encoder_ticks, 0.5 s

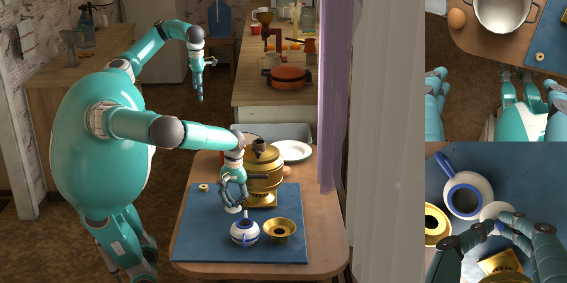R joints 95 82 -101 113 -84 64 83, 407 -318 134, -3 2 -100, -80 59 4, 4, tips 0 -10 145, 12 11 146, -12 12 146. L joints 107 79 -68 124 -65 95 -19, 348 205 350, 1 0 -100, 0 -100 0, 126, tips 0 75 145, 12 -74 147, -12 -74 147. Torso joints 474. Camera 232 -1825 1085, 7 90 -43, 99 -10 -6
3131,2987,903,3332,1093,2777,2994,4,0,-10,145,12,11,146,-12,12,146,3264,2948,1274,3464,1307,3125,1835,126,0,75,145,12,-74,147,-12,-74,147,474

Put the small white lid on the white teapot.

3113,2991,887,3202,1148,2771,2921,0,0,2,139,12,3,142,-12,3,143,3262,2948,1273,3464,1306,3124,1834,126,0,75,145,12,-74,147,-12,-74,147,474
